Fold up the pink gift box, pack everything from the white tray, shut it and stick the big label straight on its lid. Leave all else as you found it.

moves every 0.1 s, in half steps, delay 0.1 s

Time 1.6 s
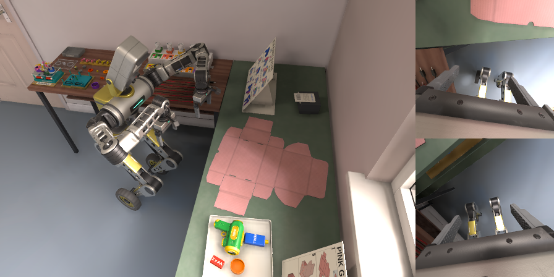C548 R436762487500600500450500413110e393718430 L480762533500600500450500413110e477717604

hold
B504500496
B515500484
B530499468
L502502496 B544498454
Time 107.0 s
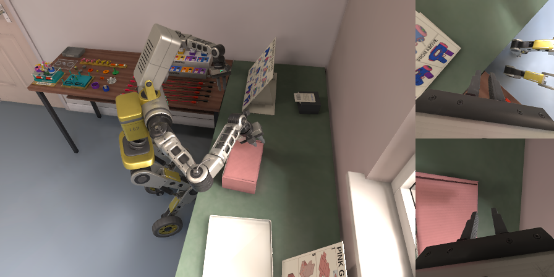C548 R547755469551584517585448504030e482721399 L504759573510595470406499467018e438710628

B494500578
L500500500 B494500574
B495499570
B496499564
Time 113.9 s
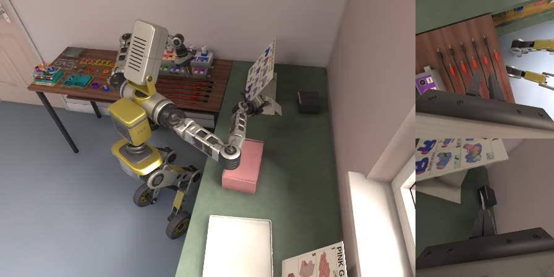C548 R563749528571538559551414495000e508727425 L459759607522595479432500426018e375709625

B500500498
B500500492
B501500483
B502500474
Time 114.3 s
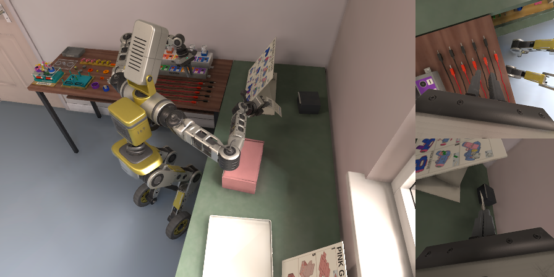C548 R564749526572538558550414494000e508727424 L460759606522595478431500428018e376709626

R500500497 L502500499 B502500466
B502500458
R500500497 B502500451
B503500444
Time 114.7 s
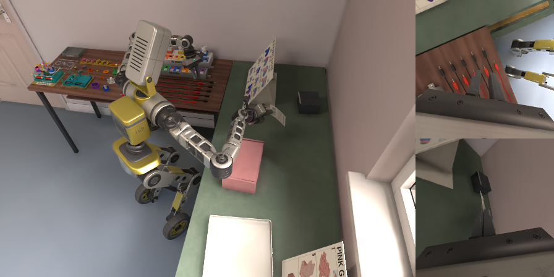C548 R566749509578538550550414488000e500727415 L472758600520595476424500436018e388709628

L502500499 B503500437
R499500498 B504500431
B504499427
B504499423
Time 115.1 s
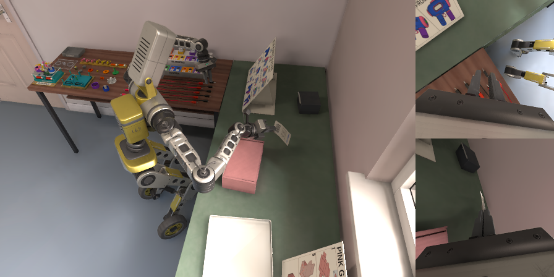C548 R564750478586538534546414479000e482727400 L490758586515595473413499451018e412709630

B504500420
L500500500 B504500418
R500500500 B504500417
B504499417
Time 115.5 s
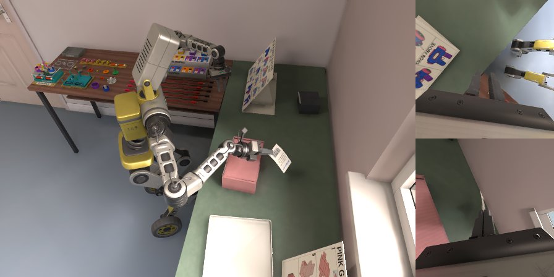C548 R555749442592538513540414469000e457727386 L508759565508595470404499474018e443709626

B504500417
B504500419
B504500422
B504499426
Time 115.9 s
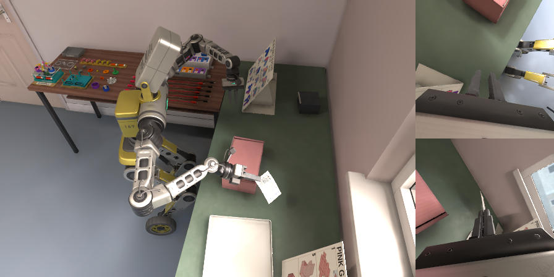C548 R536750409592538490531414460000e427727378 L521759539500595469400499498018e473709614

B504500431
B503500436
B503500442
R501500502 B502500449
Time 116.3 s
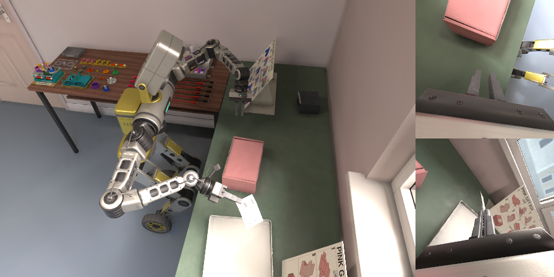C548 R515750385588538472522414454000e401727377 L527759515494595470402499518018e495709598

B502500456
L500500503 B502500464
B502500473
R503500500 B501500481
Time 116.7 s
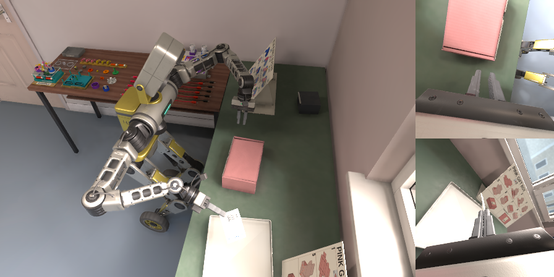C548 R500750373584538461517414452000e385727379 L527759501490595471405499530018e508709586

B500500490
L501500502
R501500502
hold
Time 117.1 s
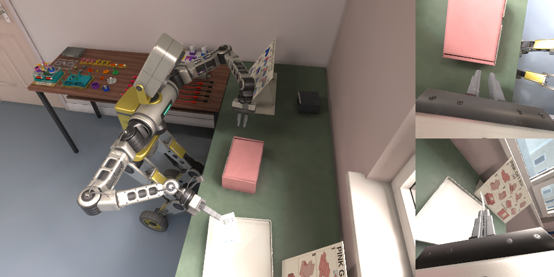C548 R497750371583538459515414452000e380727380 L528759498489595471406500533018e511709583

R500500500
hold
hold
R513500545500484500500
R527502590500468500500
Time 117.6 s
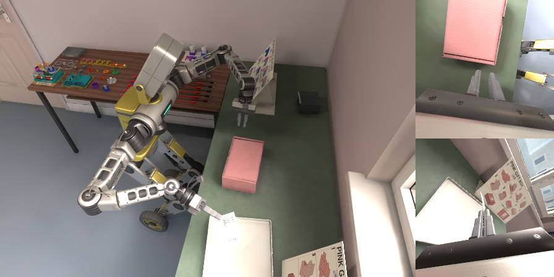C548 R497750371583538459515414452000e381727380 L528759498489595471405500533018e511709583

R532502611500462500500
R531502609500462500500
R531500609500462500500
R530500610500462500500
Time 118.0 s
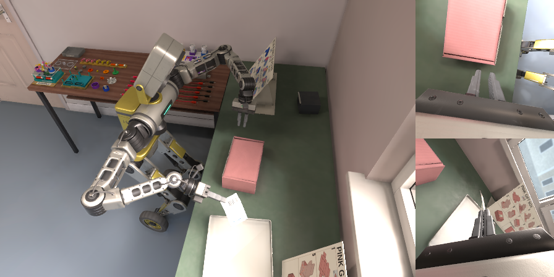C548 R503750392590538481527414457000e385726379 L528759498489595471405499533018e511709583

R530500610499462498500
R528502609500462500500e554482492
R527502607500462500500e560478493
R527500607500462500500e568478497
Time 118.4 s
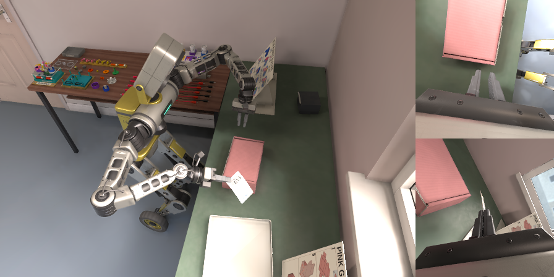C548 R509750416592538506538414466000e396723377 L528759498490595471406500533018e511710583

R526502608500462500500e573478501
R526502608502462499500
R526500608502462499500
R522500600500464500500
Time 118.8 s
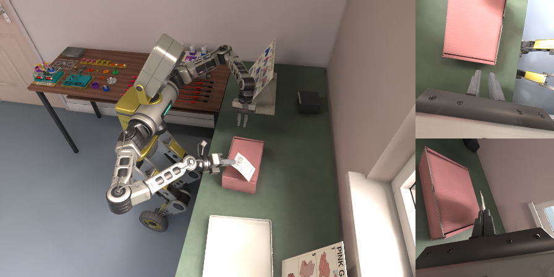C548 R515750439587537532545414478000e411718377 L528759498489595471406500533018e511710583

R514500562500476500500
R504500522
hold
hold
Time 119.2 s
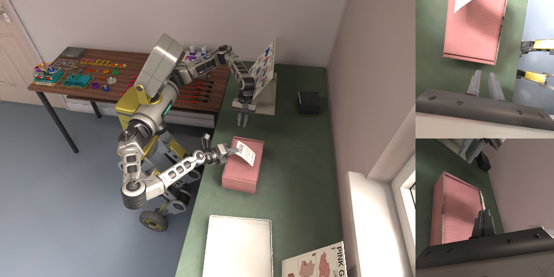C548 R518750453580537547548414486000e422715379 L528759498490595471406500533018e511710583

R505518494
R509534488499498498500
R503536490
R493530498
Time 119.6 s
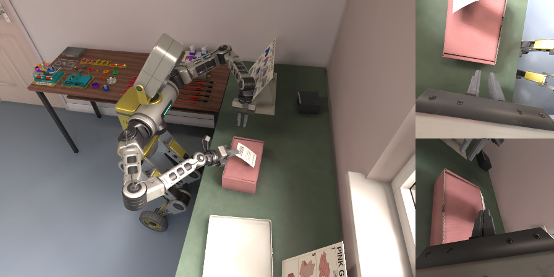C548 R519754452580537547548413487000e423718379 L528759498489595471406500533018e511710583

R485526504
R485524504
R487524502
R488522504
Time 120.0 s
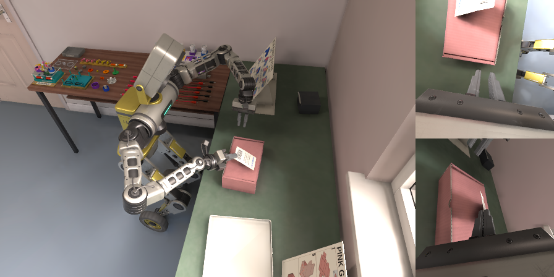C548 R517760452580537547548413487000e421723378 L528759498489595471406500533018e511710583

R491522504
R492522503
R493524500
R493522500 L501502492502500499500
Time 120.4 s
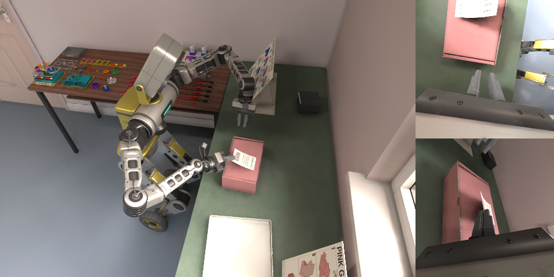C548 R515765453580537547548413487000e420728378 L528759498489595471406500533018e511710583

R496520501 L508508454509498496500
R498518501 L516514411517496492500
R499514498 L519518388522496489500e523476356
R500510500 L520518386523494488500e508480347
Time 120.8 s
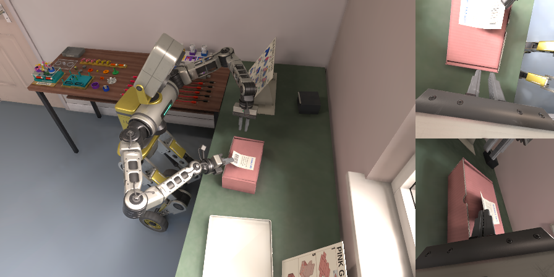C548 R514769453580537547548413487000e420731378 L529760489492597477405500532018e514708571

R498504501 L519516388522494489500e494492345
R498502501500500500512 L519522391520494490500e479506348
L514540412517496490500
L510558440511498492500
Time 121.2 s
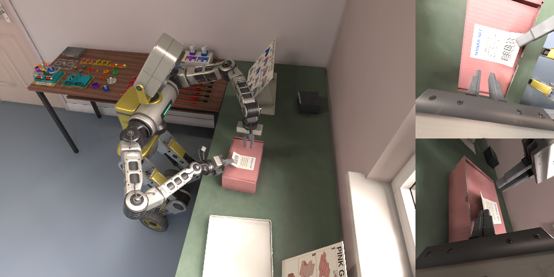C548 R514770453580537547548413487004e420732378 L533764465500600493404502528018e513706538

L507554470505498496500
L506538491
R499496498 L502518499
R492494496
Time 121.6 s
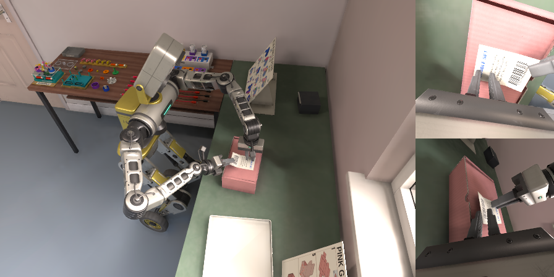C548 R514770453580537547548413487012e419733378 L535774457503600499404504527018e510712526

R476490488
R460482480501500502518 L500508500
R462472469506504511500 L499498498
R473464460508510521500 L498488494
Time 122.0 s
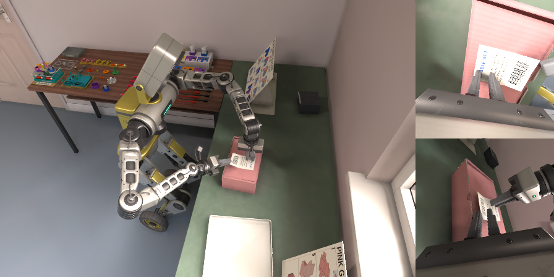C548 R508768450580537547548413487022e413730377 L535774457504600499404504527018e511712526

R486468458513514530500e471440501 L494484482
R495480459516518538500 L491488472
R501490454518522544500 L491496464
R503490453520522550500e502472503 L490504463
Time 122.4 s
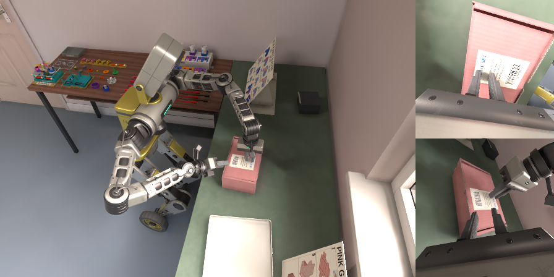C548 R505762441576549543563427474030e406718376 L534771453504600499404504527018e509712522

R500490453522524553500 L489510466
R497488452523524555500 L493516478
R499486451523526555500 L500520493
R497486452523526555500
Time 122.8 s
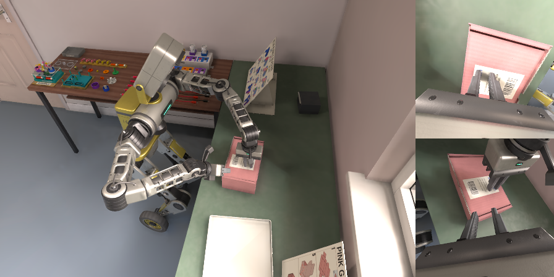C548 R505760431560569540578459453030e408713377 L532773446503600499404504527018e505715515

R496488451519528553530 L501506502
R491490442509536546500e516472508 L495496504
R487492435497544537500 L480486507e505480514
R481496432487548530500 L445488516e514468532
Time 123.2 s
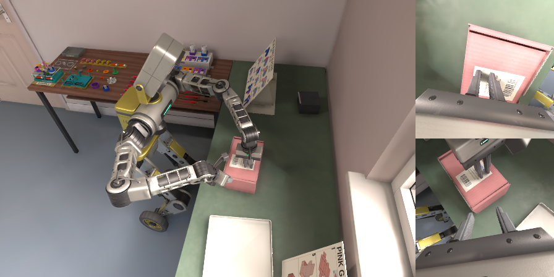C548 R504757420540583539574496432061e412708378 L532774446504600499404504527018e505715515

R480500433482548526500 L416502525e518466544
R487500455485532516500 L436516521e514486532
L473522508
R500502497498502501500
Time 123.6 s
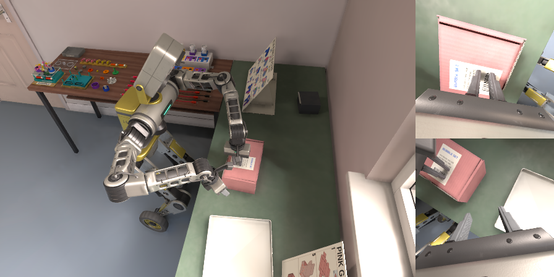C548 R500756407533592519549500413060e412704380 L519774450504600499404504527018e508709522

L500508500
L501498504
L504486512
L513486540
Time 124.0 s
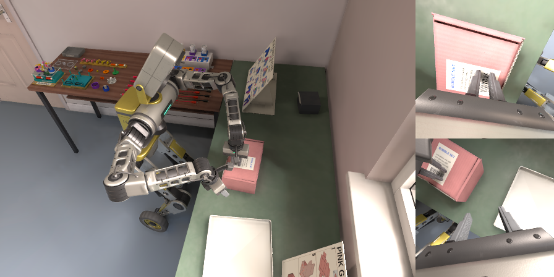C548 R500756406533593518548500412060e412703380 L518774451504600499404504527018e508710522

L521498569
L517512557
L507520522
L498516501
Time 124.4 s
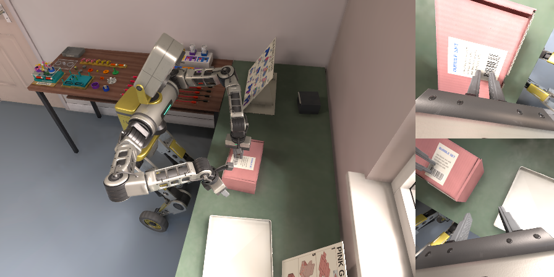C548 R500756407533593518549500413060e412703380 L521774461504600498404504527018e512708533

L499508498
L501498502e497490500
L502486506
L502484506
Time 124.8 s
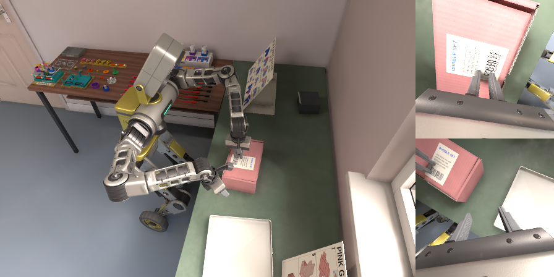C548 R500756407533593518549500413060e412703380 L521774462504600499404504527018e512708533

hold
L500498500
hold
L501496504500500500540
L510470530497500500540
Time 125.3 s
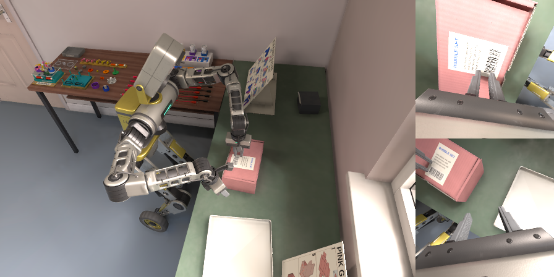C548 R500756407533593518549500413060e412703380 L521772463504600499404504527018e512707534

L518442564492502503538
L528442594485502506500
L531462609479500508500e506498645
L533476615476500511500e495514651
